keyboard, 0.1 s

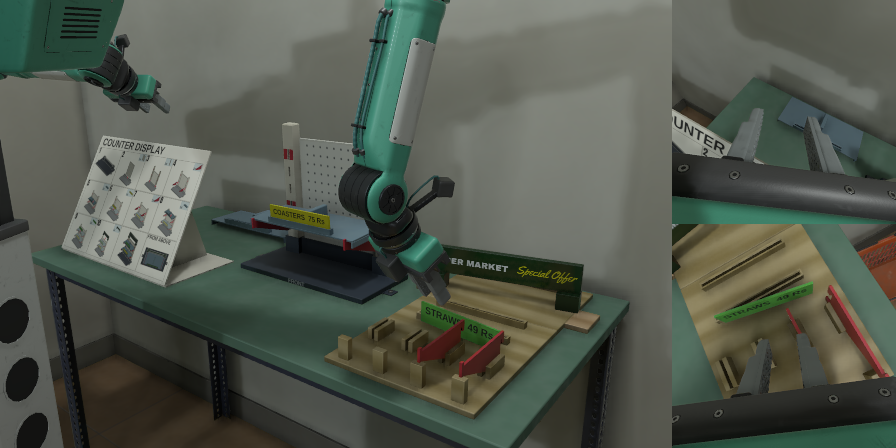R 140 365 858, 46 82 34, 54 4 -84, 26. L -423 143 1452, 24 51 83, 96 1 -29, 42. Base. Camera 478, -1 29 96, 100 2 0

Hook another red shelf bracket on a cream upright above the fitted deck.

R> d11 f6 s17 k1 q4
